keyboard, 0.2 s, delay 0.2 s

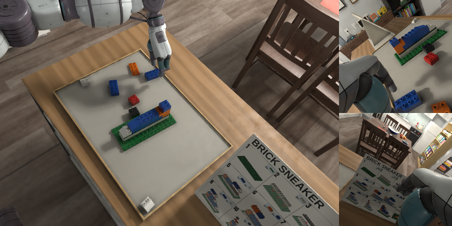R 212 483 -16, 0 100 0, 82 0 57, 119, tips 21 -14 152, 30 130 154, 6 130 155. L 48 790 678, 2 100 -4, -48 4 87, 25, tips 21 -26 153, 22 -89 155, 8 -54 93. Base. Camera 848, 10 85 51, 99 -12 0

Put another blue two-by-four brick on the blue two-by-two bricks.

L> a7 f8 s1
